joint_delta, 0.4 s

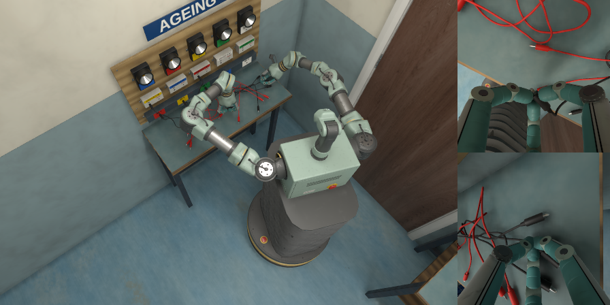R joints 92 6 -128 38 -31 55 -86, 704 8 816, 18 62 -76, -22 -73 -65, 0, tips 0 -5 149, 5 2 148, -5 3 147. L joints 114 46 -115 102 -104 95 18, 496 269 903, 0 0 -100, 100 -7 0, 9, tips 0 16 132, 9 -5 131, -10 -6 132. Torso joints 264. Base. Camera -445 446 2298, 45 -8 -89, -24 -97 -3

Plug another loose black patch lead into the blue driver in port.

R497501498494498501500546t500532477i464481467m533482469 L500500500499500500499491t500494496i498505497m501505498 B500500500
